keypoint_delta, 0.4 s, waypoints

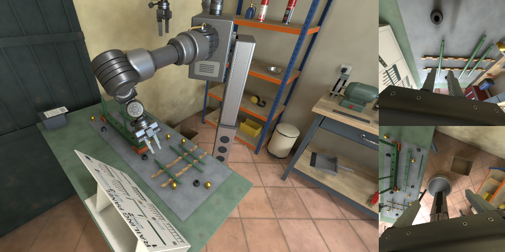R -144 203 1223, 0 100 0, 21 0 98, 110. L -124 588 604, 39 89 -23, 75 -17 64, 27. Base. Camera 710, 3 60 80, 100 -6 0

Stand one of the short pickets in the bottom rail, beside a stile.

R500500500 L546577484501492465506477457 B500500500
